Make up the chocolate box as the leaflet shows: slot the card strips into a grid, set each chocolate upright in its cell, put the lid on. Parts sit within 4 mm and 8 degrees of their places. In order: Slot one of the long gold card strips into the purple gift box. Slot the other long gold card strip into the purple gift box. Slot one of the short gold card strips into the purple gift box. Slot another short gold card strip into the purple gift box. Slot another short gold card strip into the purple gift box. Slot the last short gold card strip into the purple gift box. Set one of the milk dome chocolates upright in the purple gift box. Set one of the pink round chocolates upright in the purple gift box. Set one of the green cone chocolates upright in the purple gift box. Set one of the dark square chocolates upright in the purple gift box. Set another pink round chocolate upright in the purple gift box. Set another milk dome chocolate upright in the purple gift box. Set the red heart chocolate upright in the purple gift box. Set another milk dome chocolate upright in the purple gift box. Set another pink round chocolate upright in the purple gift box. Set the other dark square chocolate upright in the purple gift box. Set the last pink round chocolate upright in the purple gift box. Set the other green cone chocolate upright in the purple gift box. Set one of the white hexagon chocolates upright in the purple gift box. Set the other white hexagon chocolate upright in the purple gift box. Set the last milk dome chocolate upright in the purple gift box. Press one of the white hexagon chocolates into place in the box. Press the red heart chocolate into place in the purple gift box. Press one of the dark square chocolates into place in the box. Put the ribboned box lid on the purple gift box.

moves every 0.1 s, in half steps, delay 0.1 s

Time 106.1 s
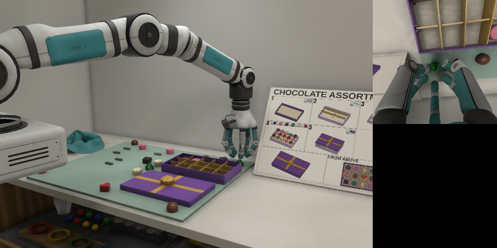C513 R542587535500600501501499600030t500478646i522493646m514519646r486519646l479493647e468492472

Rt500504500i496502500m498497500r503496500l504502500
Rt500504500i496501500m498497500l505502500
Rt500504500i495501500m498496500r503496500l505501500
Rt500504500i495501500m497497500r503496500l505501500
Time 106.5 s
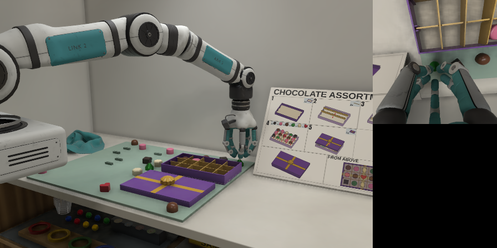C513 R542587535500600501501499600021t500483646i517494647m512516646r489515647l484495647e468492472

Rt500504500i495502500m497496500r503496500l505502500
Rt500504500i495502500m497496500r503496500l505502500
Rt500504500i495502500m497496500r503496500l506502500
Rt500504500i495502500m497496500r503496500l506502499
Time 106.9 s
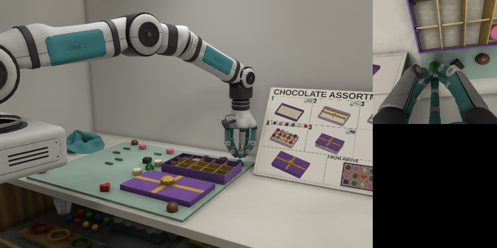C513 R542587535500600501501499600011t500487646i512496647m509512647r492511647l489497647e468492472

Rt500505500i494502499m497496500r503495499l508502501
Rt500505500i492502502m497495500r504494500
Rt500507499i492502501m496494499r505493501
Rm495492501r505493500
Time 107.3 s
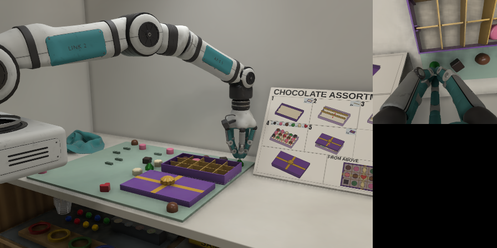C513 R542587535500600501501499600007t500489649i510497652m507510649r494509650l491497651e468492472

Rt500508496i488504495m495493496r505492494l511503495
Rt500509496i488504495m494492493r507490494l512504495
hold
Rt500508496m493492494
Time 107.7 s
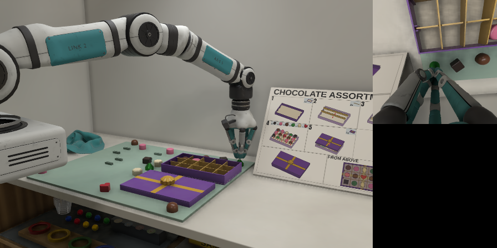C513 R542587535500600501501499600005t500490649i508498651m507510649r495509651l492498651e468492472

Rt500507496i491503496m494492495l510503496
Rm493492495r507490496
Rm493491494r507490495l510504495
Ri491504495r508489494
hold
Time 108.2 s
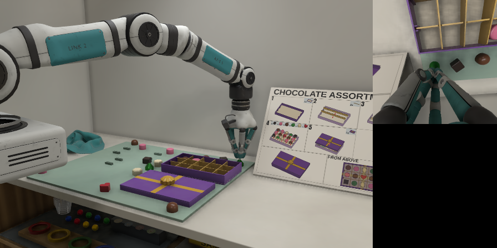C513 R542587535500600501501499600005t500490649i508498651m507510650r496509651l492498651e468492472

Rt500507495l508505495
Rt500506495r507490495
Rr507490495
Rt500503497i494504497m495494495r506493496l504504497
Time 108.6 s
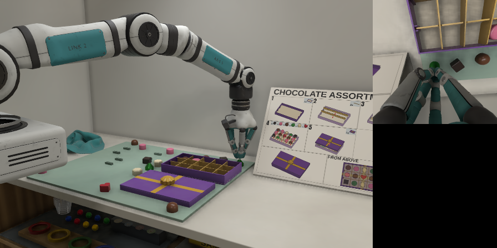C513 R542587535500600501501499600005t500489648i508498651m508509649r497508651l493498650e468492472

R499496496500498500500t500494499i505500499m501502497r500501498l493501500
Rt500485499i517497498m508511498r494510497l483497498
R499496498500500500500t500483500i515497496m508512498r492513498l478496497
R498492499500502500500t500488499i517495497r490514499l478495499
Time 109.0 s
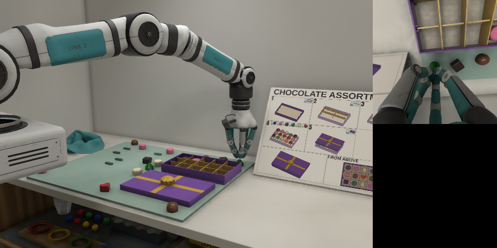C513 R542587535500600500501500600019t500479647i515497649m512515647r495513649l486497649e468492472

R498486499i509496499m503505500r494507498l489497499
R499480498t500499500l497498499
R499478496i501499500r498500498l501499498
R499484496t500501500l502499499
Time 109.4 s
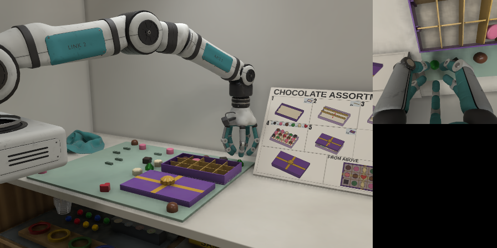C513 R542584535500600500501500600038t500471646i527493647m516522647r488522647l471494648e468491472

hold
R499496498t500501500r499500500l501498500
Rt500501500r499500500l501498500
Ri499499500l501498500
R499502498r499500500l501499500
R499512498r499500500l501499500
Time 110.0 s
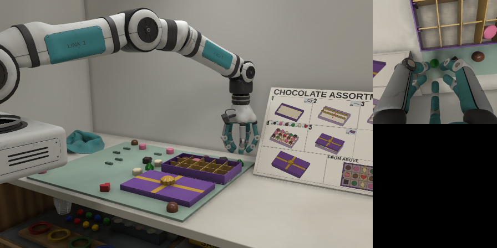C513 R542582535500600500501500600038t500472646i526492647m516522647r485522646l474491646e467490471

R499518498
R499520496i499500500m499500500
R499512496t500504500i496501500m497497500r502497500l503502500
Rt500505500i495502500m497496500r502496500l504503500
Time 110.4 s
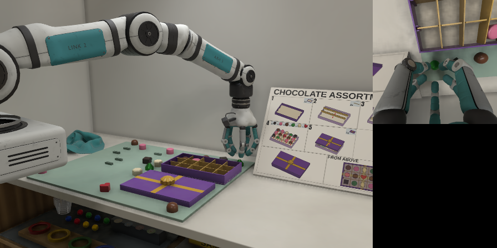C513 R542586535500600500501500600038t500473646i525492647m516522647r485522646l475490646e468492472

R498498499t500505500i495502500m497495500r502496500l504503500
Rt500505500i494502500m497495500r503496500l504502500
Rt500505500i494502500m497495500r503496500l505502500
Rt500505500i494502500m496495500r503496500l505501500
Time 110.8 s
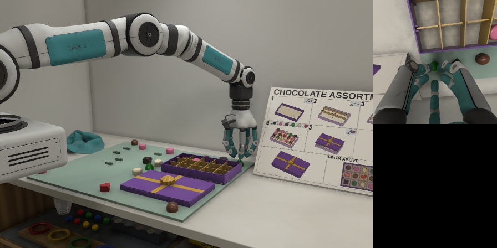C513 R542587535500600500501500600025t500479647i519494647m512516647r488517647l480494647e468492472

Rt500505500i494502499m496495499r503496500l505502500
Rt500505500i494502499m496495499r503496500l505502500
Rt500505500i494502500m497495500r503496500l505502500
Rt500505500i495501500m497496500r503496500l505502500
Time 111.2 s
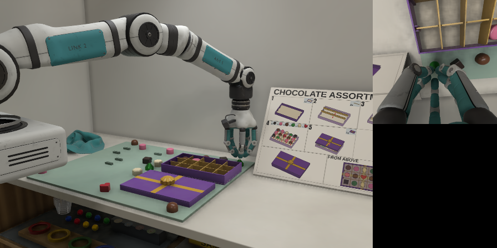C513 R542587535500600500501500600012t500486647i512496647m508511647r491512647l486496647e468492472

Rt500505500i495502500m497496500r503496500l506502500
Rt500506499i492503501m496494501r504495499l506502499
Rt500506499m495493501r504494499l508502501
Rt500507499r505493501l508502501
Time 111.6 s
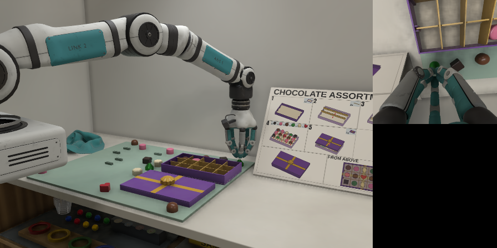C513 R542587535500600500501500600007t500489648i510497650m506509649r493510648l489497648e468492472

Rt500505497i490503496m494491496r505493498l508502497
Rt500508496i488504495m493488494r506492494l511503494
Rr506492492l511504494
Rm492490494
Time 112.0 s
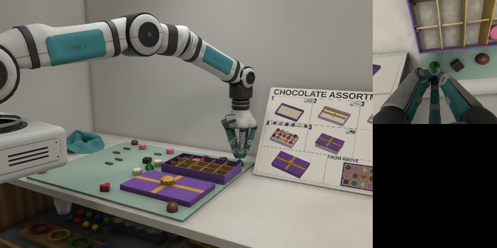C513 R542587535500600500501500600004t500489649i509497651m505508652r494508650l491497650e468492472

Rt500508496r505492494
Ri490504495r505492495l510504495
Rt500505496i493503496m494492496r503495496l507503496
R499498498500498500500t500495498i504500499m500501499r497503498l496499498
Rt500485499i515496497m507511497r492510498l485496498
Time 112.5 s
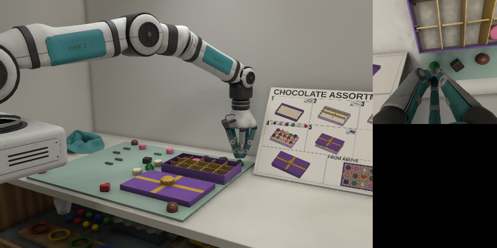C513 R542587535500600500501500600005t500489648i509497651m504508651r492509648l491497651e468492472

R499496498500500500500t500484499i519495498m508512496r491512499l483495497
R499490496i517495498m511514499r493510500l486496498
R499484496i509497498m507508498
R499480498
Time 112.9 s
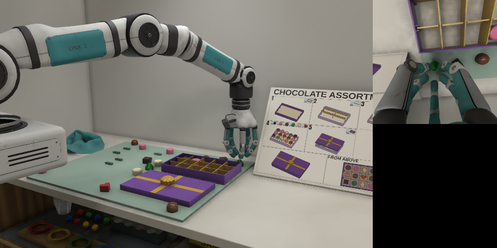C513 R542586535500600500501500600035t500473647i525492648m513520648r484520647l476493647e468491472

R498480499i500500499r500501500
R498484499l500499500
Rm501500500
Rt500501500r501500500
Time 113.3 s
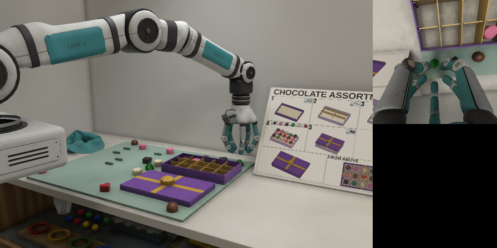C513 R542582535500600500501500600038t500472647i527492647m514522646r483522647l474492647e467490472

Rm501500500
hold
R499504496
R499512496
R497516497
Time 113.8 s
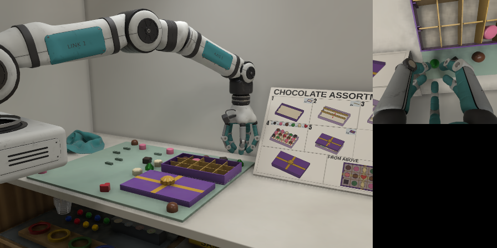C513 R542584535500600500501500600037t500473647i526492647m515522646r484522647l474491647e468490472

R498518499500502500500i500499500r501499500l501500500
R499514498t500504500i496500500m498497500r503497500l504502500
Rt500505500i495501500m498496500r503496500l505502500
R499496498502498499500t500505500m498496500r503495500l506502500
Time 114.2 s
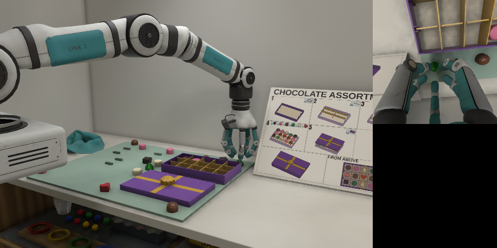C513 R542587535500600500502500600032t500476647i524492647m514520646r486519647l477493647e468493472

Rt500505500i495502500m497496500r503495500l506502500
Rt500505500i495502500m497496500r503495500l506502500
Rt500505500i495502500m497496500r504495499l506502499
Rt500505500i495502500m497496500r504495499l506502499
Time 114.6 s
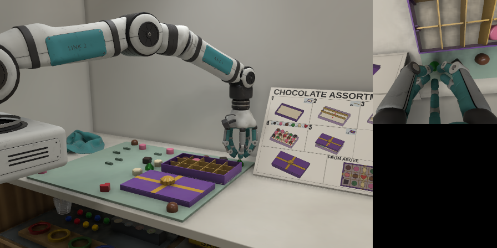C513 R542587535500600501501499600020t500483647i518494647m511515647r490514647l484495647e468492472

Rt500505500i495502500m497496500r504495500l506502500
Rt500505500i495502500m497496500r503496500
Rt500505500i494502500m497496500r503496500l505502500
Rt500506500i494502500m497496500r503495500l506502500
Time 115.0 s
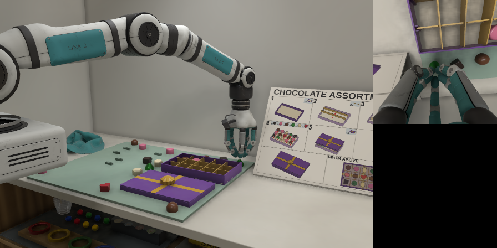C513 R542587535500600501501499600009t500488647i513496647m508511647r493510647l489496648e468492472

Rt500506499i494502499m496495499r504494501l508502501
Rt500507499i492502501m496495499r505493501
Ri492502500m495493501
Rt500505497i491502499m494492500r505492497l508502497
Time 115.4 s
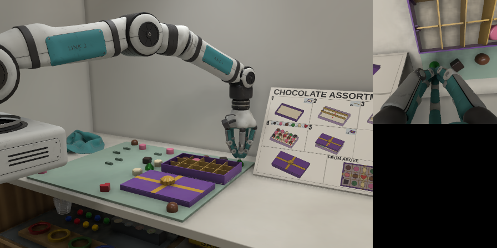C513 R542587535500600501501499600005t500490649i510497651m507509650r494509652l490497651e468492472

Rt500508495i489503495m494493494r507489494l512504495
Rt500509496r506490495
Rt500509495i489504494m495493492r508490494
Rt500509496
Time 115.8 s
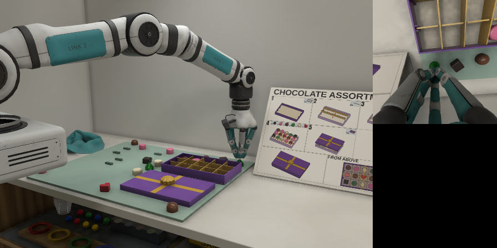C513 R542587535500600501501499600004t500490649i509497651m507509649r495508651l491497651e468492472

R497494497m495492495
R497486497t500508496l510504495
R487478491i490504495m495492495r507490494
R472474483t500507495
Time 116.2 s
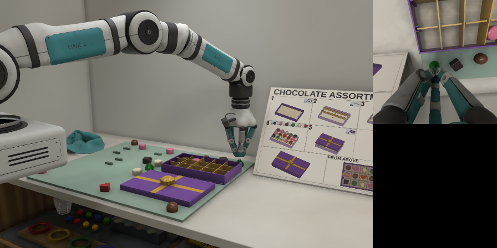C513 R541585535500600501501499600004t500491649i509498651m508509649r496508651l491498651e467488471

R453478471m495492495r508490494
R438488461i490504495l509504495
R435498460i491504495m496492495r508490494
R443504466t500507496
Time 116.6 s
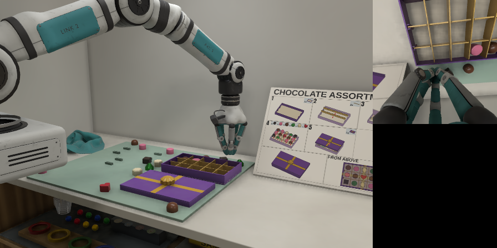C513 R529582528500600501501499600004t500491648i509498651m508509649r496508651l491498651e462470468

R458508476r508490493
R477508485t500506496r508490493l508504496
R492506494
Ri492504495
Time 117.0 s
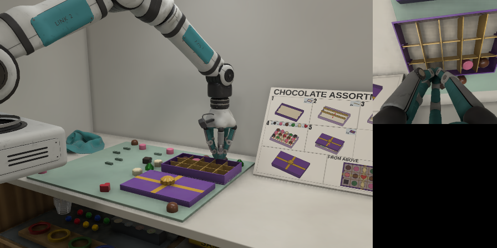C513 R524584524500600501501499600004t500490648i509497651m509509648r497508650l491498651e459466467

R499498498m496492495
hold
Ri492504496r507491495l507504495
R499496498t500503497i495504496m497495496r505493496l504503496
R499492498t500492499i506500499m503503498r498502500l493500499
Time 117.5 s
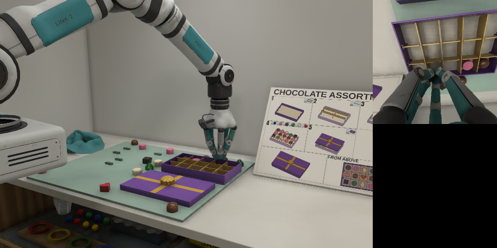C513 R524584524500600501501499600004t500490647i510497650m509509648r498507650l490498650e459466467

R499482498500502500500t500484499i522495500m509512499r489513500l479495500
R499472498t500482499i525494499m510515499r487517497l479495496
R499470498t500485500i516495497r488515497l483495497
R499478498t500492500m504507500l492496498
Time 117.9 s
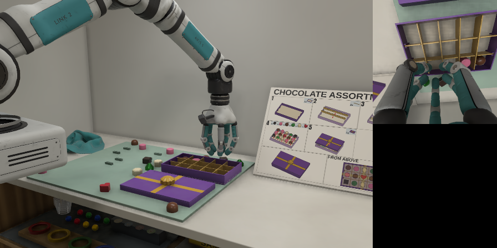C513 R524579525500600501502499600037t500472646i530492648m519522646r488520647l472493647e458464466

R499488498i501499498m501503500
Ri499499500m499501500l500499500
Rt500501500l501500500
Rr499500500
Ri499500500l501500500
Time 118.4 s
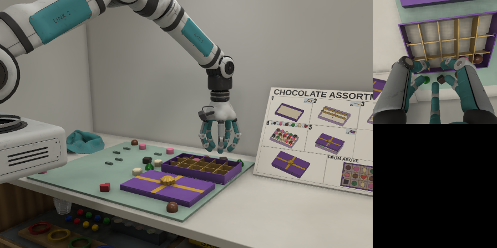C513 R524578525500600501502499600044t500469646i530491647m519524646r483524647l470491647e458463466

Rl501499500
Rr499500500
R502498499i499500500l501500500
R509498502t500501501m499500501l501500500
R526498512t500502501i496501500m498498501r501498500l504501500
R549502526t500501500i496501499m498498499r502497499l503501499
R563510535t500505498i491502497m495494497r506492497l509503497
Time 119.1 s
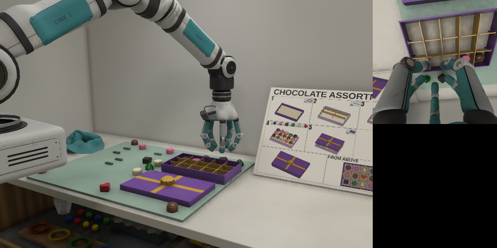C513 R528578527500600500502500600042t500471647i528491647m518524647r483523647l472491647e461469467

R568518535t500501499i499500499m498499499r501499499l501500499
R558520530t500504499i496501499m497496499r502497499l504501499
R536514519t500504499i495502498m497495498r502497498l505501498
R517506508
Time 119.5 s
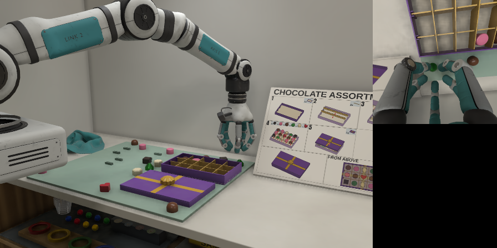C513 R540581534499600500502500600035t500473646i524492645m515521645r486520645l476492645e466485471

R504500501t500497502i504499502m502503502r498503502l497499502
Rt500497502r496505503l494498503
hold
Rt500499500
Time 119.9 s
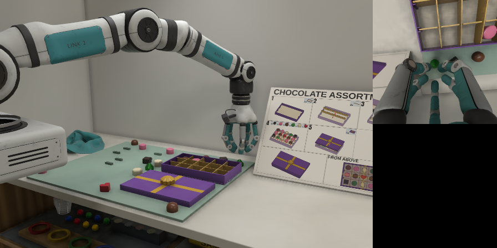C513 R542582535500600500502500600035t500474647i524492646m515520646r485521646l476492646e467489471

R499498498500498500500l499500500
R499498498500492500500
R499500498500486500500
R497504497500484500500
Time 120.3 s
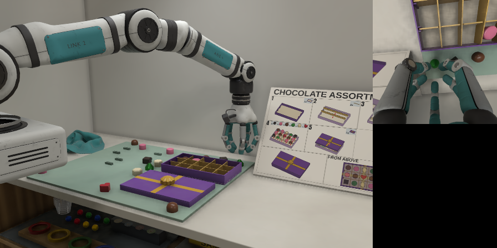C513 R542582535500600500498500600038t500473646i525492647m516521647r484522647l475492646e468490471

R496512495500488500500
R497526497
R499538498
R499544498
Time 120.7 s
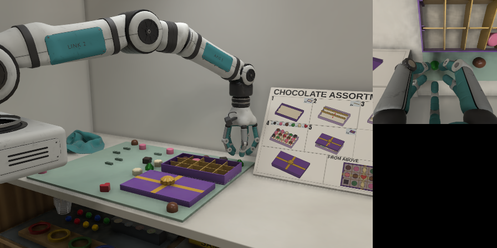C513 R542587535500600500491500600038t500473646i525492647m516521647r484522647l474492647e468493472

R499538498
R499524498
R499510496t500502500i497501500m498498500r502498500l502501500
Rt500505500i495501500m497496500r503496500l505501500
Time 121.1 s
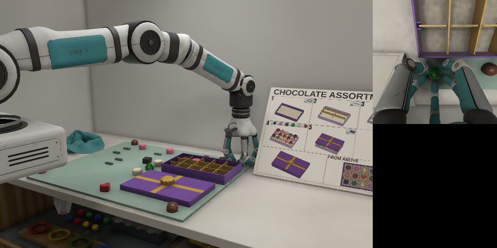C513 R542594535500600500491500600038t500473646i525492647m516521647r484522647l474492647e469497472

R498498499i495502500m497496500r503496500
R498498499t500505500i495502500m497496500r503496500l505502500
Rt500505500i495502500m497495500r503496500l505502500
Rt500505500i494502500m497495500r503495500l505502500
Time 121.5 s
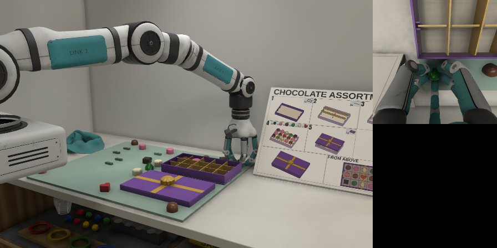C513 R542594535500600500491500600027t500479647i520494647m512517647r487518647l479493647e469497472

Rt500502499i496501498m498497498r502497498l504501498
Rt500505497i491503495m495493495r505493495l508503495
hold
hold
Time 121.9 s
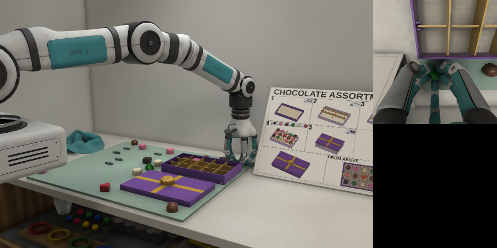C513 R542594535500600500491500600024t500480647i519494647m512516647r488517647l481494647e469497472

Ri493502496
R499494498
R499488498
R499472498
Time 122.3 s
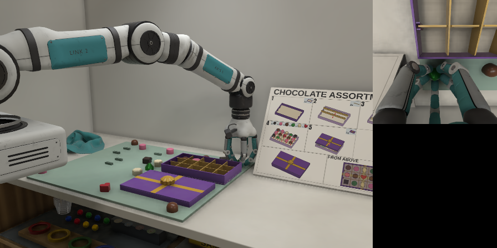C513 R542593535500600500491500600024t500480647i519494647m512516647r488516646l481494646e468496472

R497450497
R490440501
R475450507
R455472504
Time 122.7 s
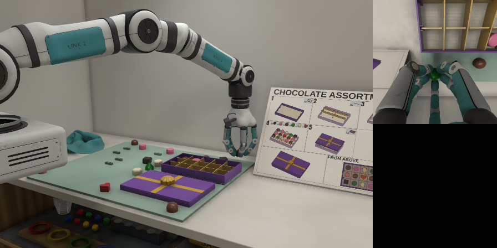C513 R539583536500600500491500600024t500480647i519494647m512516647r488516646l481494646e466487472

R440486485
R433494467m495495496l507501497
R441500452
R456504446
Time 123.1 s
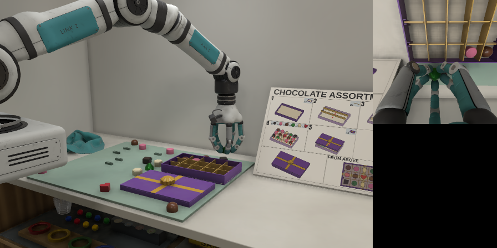C513 R527582530500600500491500600024t500480647i519494647m511516646r488516646l481493646e460470469

R476506459
R490508480
R498506492
hold
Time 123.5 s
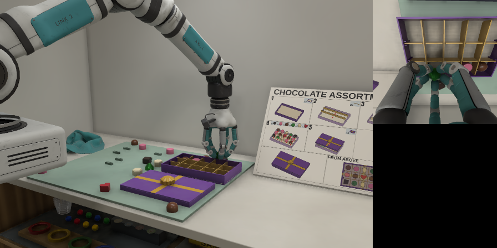C513 R524584525500600500491500600024t500480647i518494647m511516646r488516646l481493647e459466467

hold
R499502498
R499508496
R499512496
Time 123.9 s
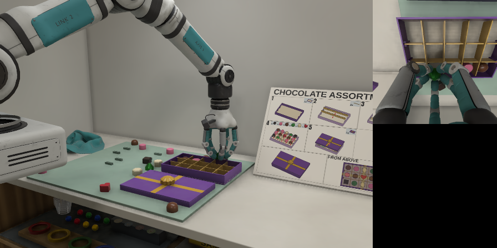C513 R524585524500600500491500600024t500480647i518494647m511516646r488516646l481493647e460467467

R499510498
hold
R499500498t500504498i495502497m497496498r503496498l505502497
Rt500501499i498501499m499499499r501499499l502501499
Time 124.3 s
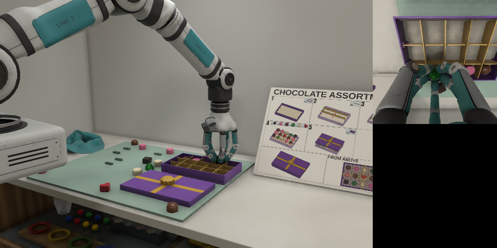C513 R524587524500600500491500600024t500480647i519494646m511516646r488516646l480493647e460468467

R499498498500498500500t500499500i501500500m500501500r500501500l499500500
R499496498
R499494498t500499500m500501500r499500500
R499488498t500499500i501500500m501501500r499501500l499499500
